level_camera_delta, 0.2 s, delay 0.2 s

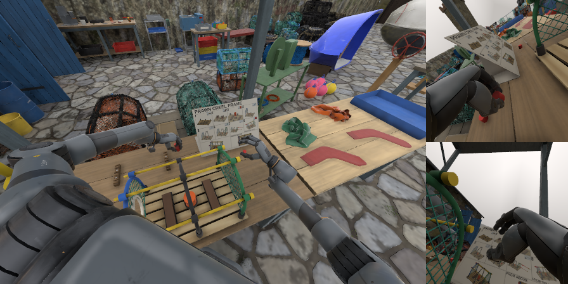R 146 541 452, -81 39 45, -15 -87 47, 47, tips 16 15 123, 26 79 125, 6 79 125, -15 79 121. L -212 652 541, 23 97 4, -78 21 -59, 12, tips 17 -32 123, 25 -62 125, 6 -59 125, -13 -54 121. Base. Camera 740, 0 74 67, 100 0 0

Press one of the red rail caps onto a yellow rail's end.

R458518501501497499501t500499500i500500500m500500500r500500500 L441477473501488467489t507456475i498530485m500518490r500499500 B500500500
